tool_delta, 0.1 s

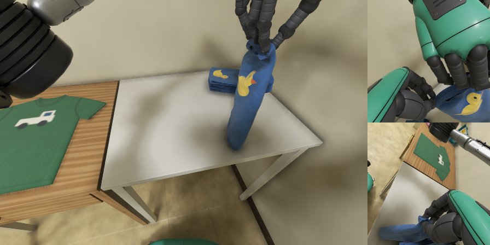R 149 81 258, 12 99 11, -99 12 8, 0, tips 15 43 123, 21 56 126, 4 54 125, -13 50 122, -27 52 109. L 152 94 361, 19 98 -5, -98 19 -2, 0, tips 17 -43 123, 21 -58 126, 4 -53 124, -13 -49 122, -27 -51 110. Base. Head 0 34. Camera 406, 0 74 68, 100 0 0

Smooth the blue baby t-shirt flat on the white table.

R502518510501500500500t501505498i499494498m500499499r500501500l500501500 L499518509501501500500t501482492i499515494m500504498r500499500l500500500 B500500500
